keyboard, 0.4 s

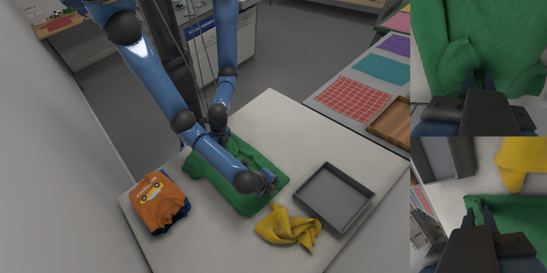R 150 764 338, 53 79 32, -62 61 -49, 23. L -56 766 524, -7 100 -5, -79 -9 -61, 23. Base. Camera 796, -13 78 61, 99 16 0

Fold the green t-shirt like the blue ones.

L> a2 s1
